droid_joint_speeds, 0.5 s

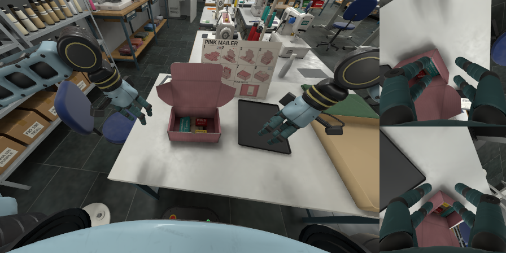R joints 105 79 -90 125 114 -89 -90, 367 -237 997, -3 29 -96, -73 64 22, 37, tips 19 -25 132, 19 28 132, -19 26 131, -19 -26 132. L joints 101 65 -84 122 104 -89 -55, 409 192 1006, 9 -20 -98, 40 91 -15, 40, tips 19 28 131, 19 -28 131, -19 -28 131, -19 28 131. Torso joints 640. Base. Head 3 53. Camera 127 4 1331, 60 3 -80, 6 -100 0

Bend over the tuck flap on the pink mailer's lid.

[-0.19, -0.38, 0.08, -0.87, 0.32, 0.20, -1.20, 1.00, 0.000, 0.029, -0.012, 0.000, -0.043, -0.017, 0.000, -0.042, -0.016, 0.000, 0.042, -0.016, 0.15, -0.65, 0.16, -0.73, 0.04, 0.01, -1.19, 0.64, 0.000, 0.000, 0.000, 0.000, 0.000, 0.000, 0.000, 0.000, 0.000, 0.000, 0.000, 0.000, -0.001, 0.000, 0.000, 0.000, 0.00, 0.00]
